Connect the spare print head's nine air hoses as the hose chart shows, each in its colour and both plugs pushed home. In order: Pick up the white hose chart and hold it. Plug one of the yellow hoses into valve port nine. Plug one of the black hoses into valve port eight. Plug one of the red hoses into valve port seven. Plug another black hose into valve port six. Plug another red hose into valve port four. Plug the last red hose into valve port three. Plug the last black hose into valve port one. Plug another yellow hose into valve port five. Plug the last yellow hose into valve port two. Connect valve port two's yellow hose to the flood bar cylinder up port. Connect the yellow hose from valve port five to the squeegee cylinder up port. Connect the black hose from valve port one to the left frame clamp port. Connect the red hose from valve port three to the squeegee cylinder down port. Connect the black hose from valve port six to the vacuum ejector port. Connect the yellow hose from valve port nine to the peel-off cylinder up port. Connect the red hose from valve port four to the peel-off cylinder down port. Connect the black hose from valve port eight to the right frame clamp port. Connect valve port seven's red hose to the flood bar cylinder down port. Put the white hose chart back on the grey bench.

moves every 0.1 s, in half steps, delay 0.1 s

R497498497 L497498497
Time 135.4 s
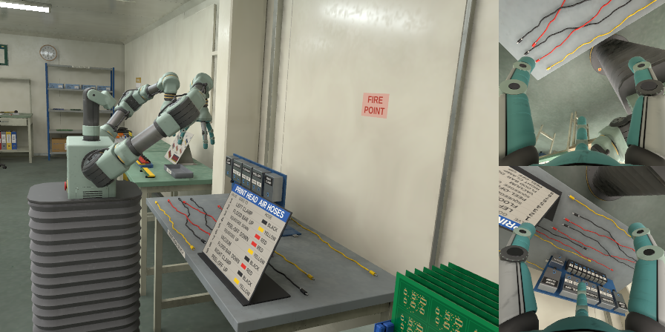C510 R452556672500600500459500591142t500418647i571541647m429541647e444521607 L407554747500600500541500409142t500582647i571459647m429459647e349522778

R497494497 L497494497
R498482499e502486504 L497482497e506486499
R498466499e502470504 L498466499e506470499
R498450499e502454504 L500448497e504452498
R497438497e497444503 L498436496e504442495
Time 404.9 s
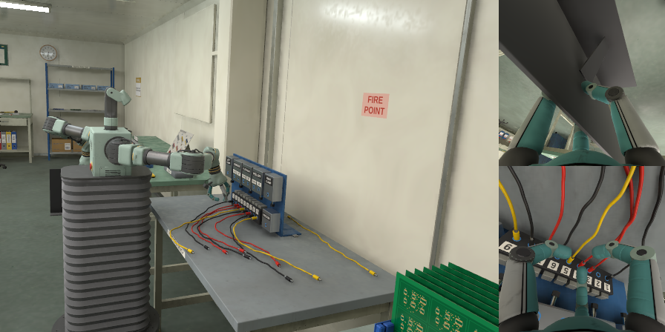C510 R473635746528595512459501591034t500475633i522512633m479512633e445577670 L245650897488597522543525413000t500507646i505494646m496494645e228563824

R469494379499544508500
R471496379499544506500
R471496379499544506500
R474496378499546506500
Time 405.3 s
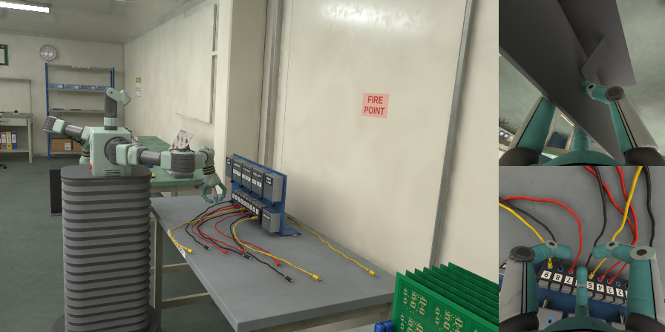C510 R467634723525597504487499599034t500475633i522512633m479512633e435574651 L245650897488597522543525413000t500507646i505494646m496494645e228563824

R474494378499546506500
R474496378499546506500
R473496380499544506500
R473496380499544506500
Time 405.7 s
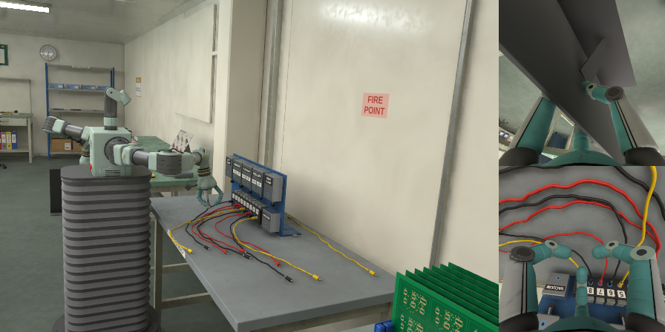C510 R463633705522597498511499599034t500475633i522512633m479512633e426574640 L245650897488597522543525413000t500507646i505494646m496494645e228563824

R473496380501544507500
R473496380501544507500
R474496378502544505500
R474496378502546505500
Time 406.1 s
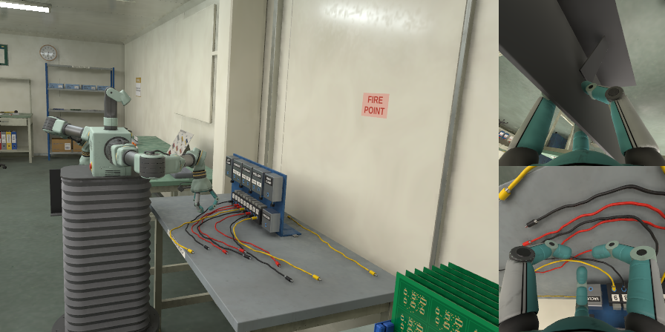C510 R458633685517598493537500593034t500475633i522512633m479512633e412575628 L245650897488597522543525413000t500507646i505494646m496494645e228563825

R474496378502546505500
R473496380502546505500
R475496381503544503500
R476496388503540503500e426514475
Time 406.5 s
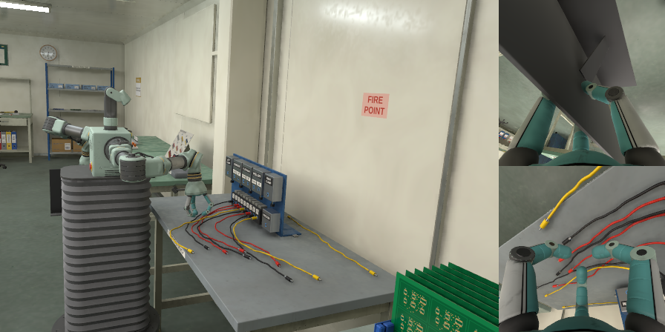C510 R453632662512599491563500578034t500475633i522512633m479512633e393577618 L245650897488597523543525413000t500507646i505494646m496494645e228563825

R480496403503536503500
R486498428503526503500
R492500459
hold
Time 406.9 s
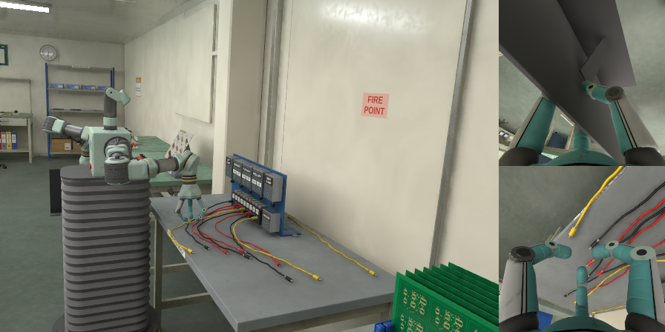C510 R449632647508599491576500565034t500475633i522512633m479512633e386578616 L245650897488597523543525413000t500507646i505494646m496494645e228563825

hold
hold
hold
hold
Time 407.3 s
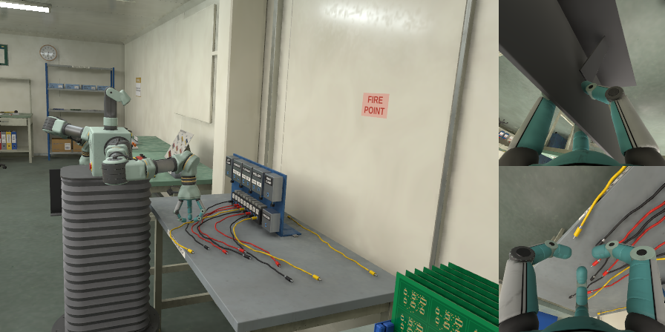C510 R449632645507599491578500563034t500475633i522512633m479512633e385578615 L245650897488597523543525413000t500507646i505494646m496494645e228563825

hold
hold
R503500499
hold
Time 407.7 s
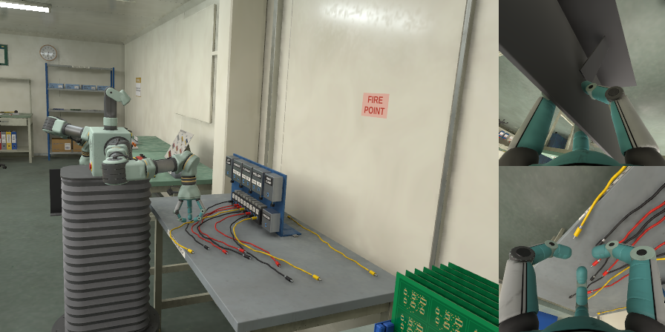C510 R449632645508599490578500563034t500475633i522512633m479512633e385578615 L245650897488597523543525413000t500507646i505494646m496494645e228563825

hold
hold
R503512499506502496500
R506524501513500491500
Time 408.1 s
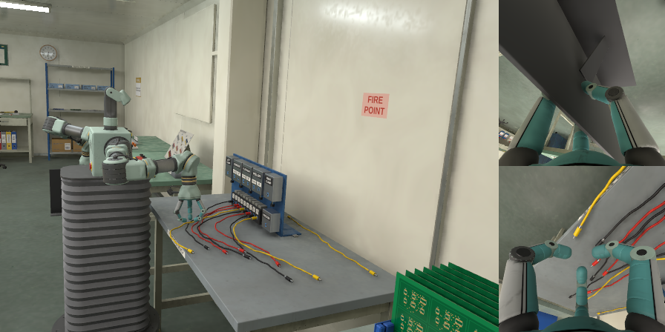C510 R449632645508599490578500563034t500475633i522512633m479512633e385578615 L245650897488597523543525413000t500507646i505494646m496494645e228563825

R509540500523500484500
R513552501529498480500
R515562500535498476500e444544492
R514568502536496474500e443556496
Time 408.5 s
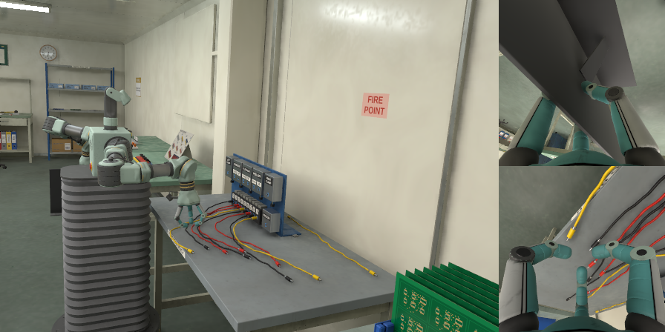C510 R451638646515599501577488562034t500475633i522512633m479512633e379581614 L245650897488597522543525413000t500507646i505494646m496494645e228563825

R513576501532496477500e450556499
R510578502525498483500e466546502
R506570501516498490500e483532503
R505556498e492524503
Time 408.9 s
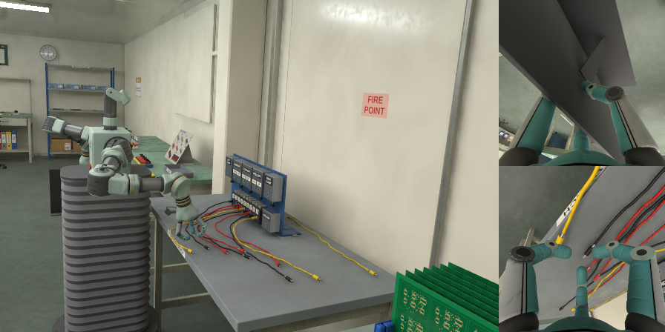C510 R453650647527594520573467559034t500475633i522512633m479512633e371590614 L245650897488597523543525413000t500507646i505494646m496494645e228563825

R508538493
R514524484
R520512474
R526508466
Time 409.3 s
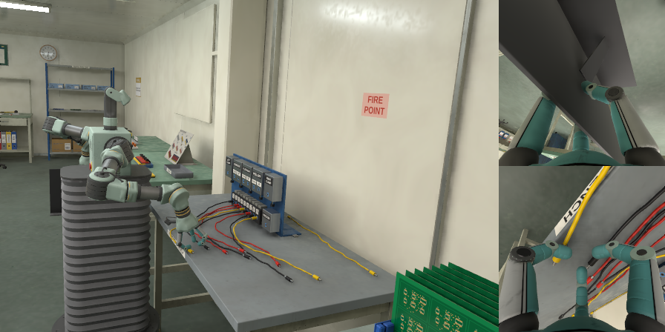C510 R455658646529593523572463559033t500477631i522512633m479512633e372592614 L245650897488597522543525413000t500507646i505494646m496494645e228563825

R533506460
R535504457t500497503
R536504455t500496503e524502504
R535504457
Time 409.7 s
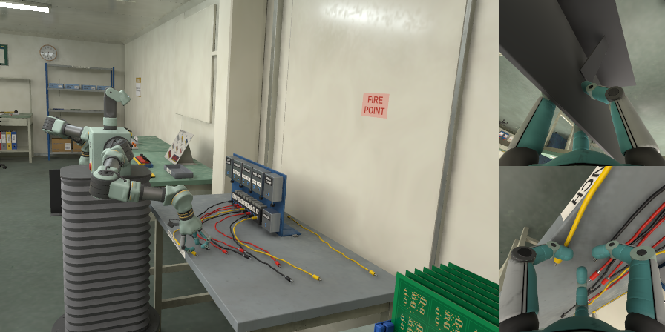C510 R460658640529593523572463559032t500477631i522512633m479512633e376591615 L245650897488597522543525413000t500507646i505494646m496494645e228563825

R534504458t500496502
R534504458t500496503
R534504458t500496503
R534500458t500496503
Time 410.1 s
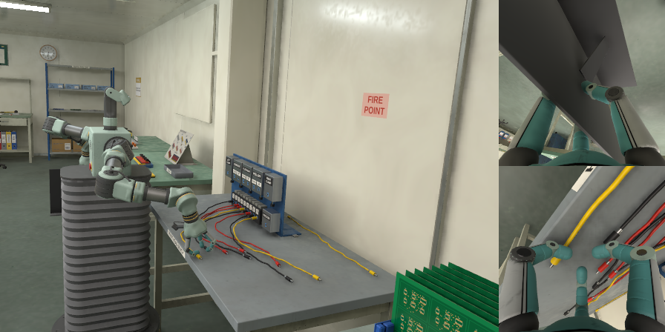C510 R465658634529593523572463559033t500476632i522512633m479512633e379591615 L245650897488597522543525413000t500507646i505494646m496494645e228563825

R526486466
R517466477t500496503
R508444493496500505500
R501428507490500513500t500501499e514480502
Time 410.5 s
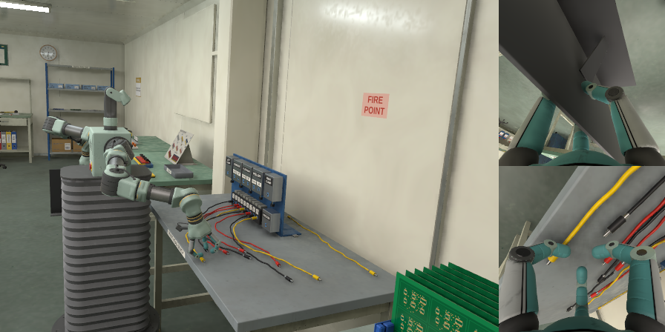C510 R469656629529593523572463559035t500473635i522512633m479512633e383589616 L245650897488597523543525413000t500507646i505494646m496494645e228563825

R495416520481500522500t500503498e532470506
R494408528476500529500
R488404541473498532500
R484402554473494532500
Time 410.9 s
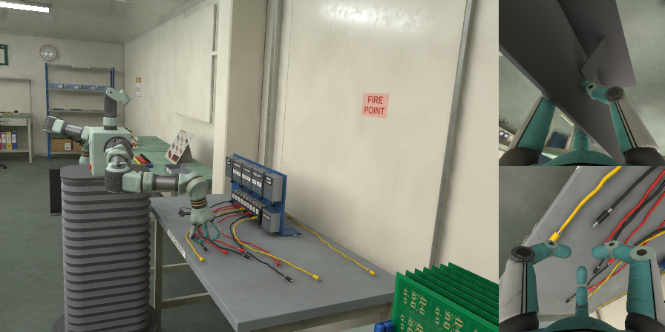C510 R468643631519597515575476561034t500474633i522512633m479512633e388584617 L245650897488597523543525413000t500507646i505494646m496494645e228563825

R477408575475490526500
R472416592479484517500
R466428605485480509500
R461438612490476502500
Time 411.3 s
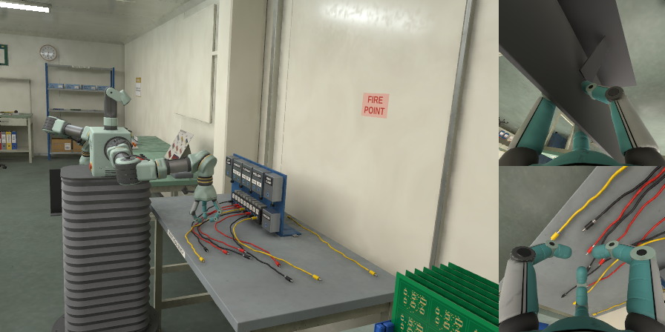C510 R464625644504600499573498568034t500475633i522512633m479512633e398577620 L245650897488597523543525413000t500507646i505494646m496494645e228563825

R459444615495476498500
R458446617497476497500
R460446618497474497500
R461446616497474497500
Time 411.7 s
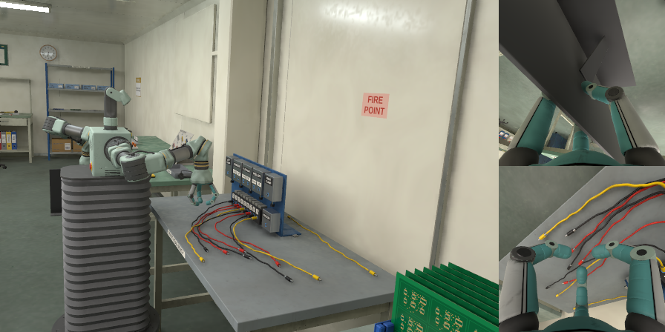C510 R458616662505600496564500577034t500475633i522512633m479512633e402575622 L245650897488597523543525413000t500507646i505494646m496494645e228563825

R462448614497476497500
R463450611498476495500e559454544
R468458595497480497500e555454543
R473464574497484497500
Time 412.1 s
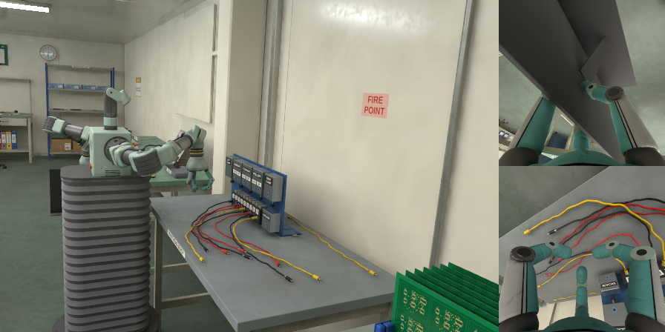C510 R451608682509599495552500585034t500475633i522512633m479512633e412570628 L245650897488597522543525413000t500507646i505494646m496494645e228563825

R483478543
hold
R497496501502498501500
hold
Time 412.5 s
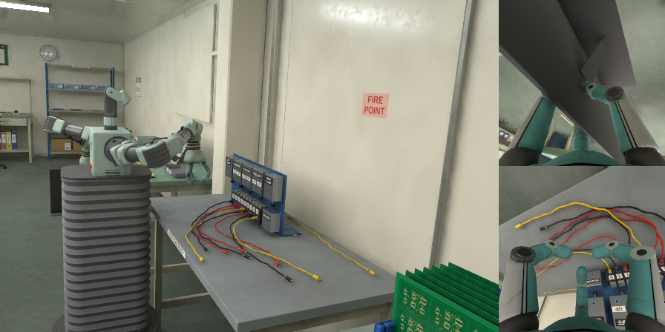C510 R448603693511599494546501589034t500475633i522512633m479512633e417564633 L245650897488597522542525413000t500507646i505494646m496494645e228563825

R500500496
hold
B500499500
B500495500
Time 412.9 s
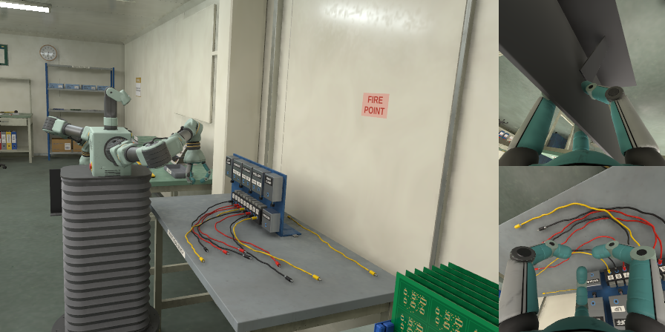C510 R448603693511599494546500589034t500475633i522512633m479512633e417564633 L245650897488597522543525413000t500507646i505494646m496494645e228563825

B500488500
B501482500
B501476501
B501470501
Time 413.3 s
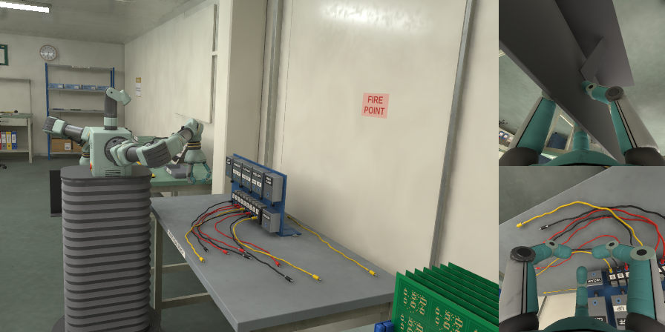C510 R449603689511599494546500589034t500475633i522512633m479512633e419564629 L247650894488597522543525413000t500507646i505494646m496494645e230563820

B501464501
B502459500
B502454501
B502450501
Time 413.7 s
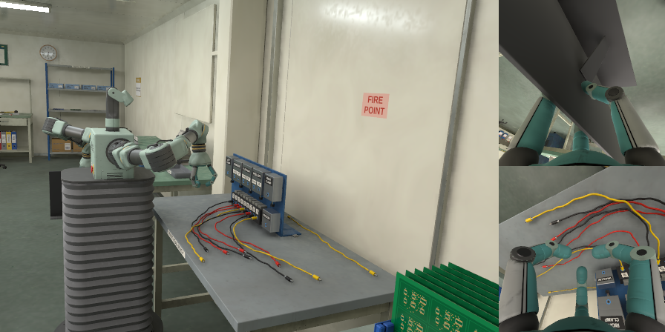C510 R456603675511599494545500589034t500475633i522512633m479512633e426564615 L253650879488597522543525413000t500507646i505494646m496494645e237563806

B502446501
B502442501
B502438501
B502435501
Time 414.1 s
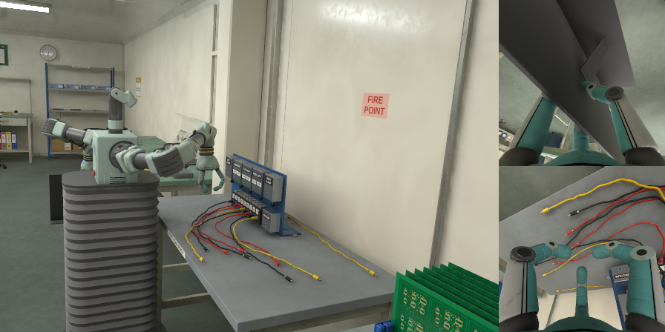C510 R467603655511599494545500589034t500475633i522512633m479512633e437564595 L263650858488597522543525413000t500507646i505494646m496494645e247563785

B503433501
B503432502
B503431502
B503429501
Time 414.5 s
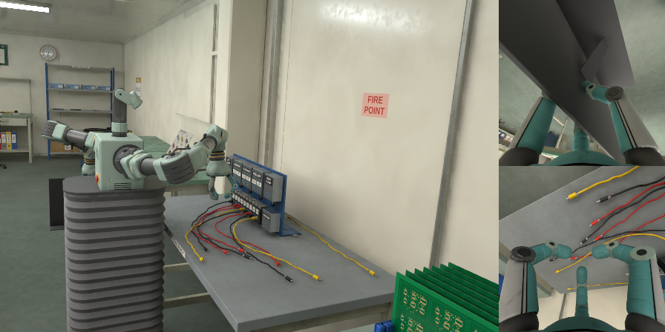C510 R480603629511599494545500589034t500475633i522512633m479512633e450564569 L276650832488597522543525414000t500507646i505494646m496494645e259563759

B503429501
B502430501
B502431501
B503432501
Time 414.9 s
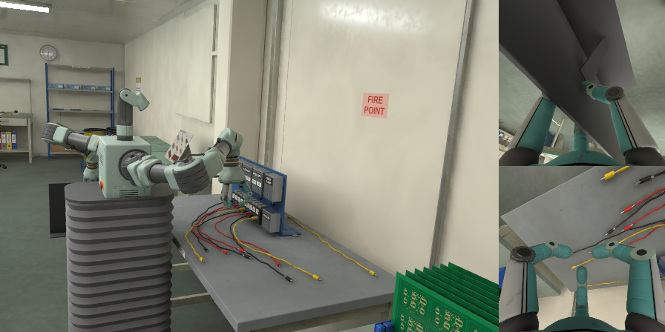C510 R496603599511599494544500590034t500475633i522512633m479512633e468564536 L291650801488597522544525414000t500507646i505494646m496494645e276563725

B503434501
B502436501
B502440502
B502443502
